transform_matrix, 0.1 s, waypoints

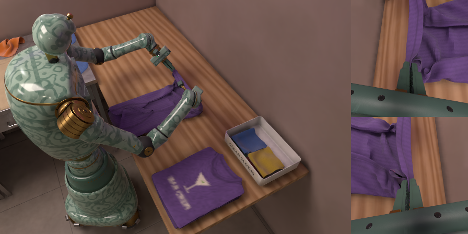R 621 -105 949, 42 61 -67, 77 16 62, 4. L 618 141 950, 43 -60 -67, -77 13 -62, 3. Base. Camera 119 -980 1984, 26 59 -77, 89 -45 -3
right matrix: -0.483 0.769 0.418 0.621 0.777 0.156 0.610 -0.105 0.404 0.619 -0.673 0.949; gripper: 0.004
left matrix: -0.462 -0.773 0.435 0.618 -0.789 0.135 -0.599 0.141 0.405 -0.620 -0.672 0.950; gripper: 0.003
base: 0.000 0.000 0.000

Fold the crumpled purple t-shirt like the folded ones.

right matrix: -0.444 0.832 0.332 0.616 0.764 0.158 0.625 -0.104 0.468 0.531 -0.706 0.986; gripper: 0.000
left matrix: -0.422 -0.836 0.350 0.613 -0.776 0.133 -0.617 0.142 0.469 -0.532 -0.705 0.986; gripper: 0.002
base: -0.001 0.000 0.000
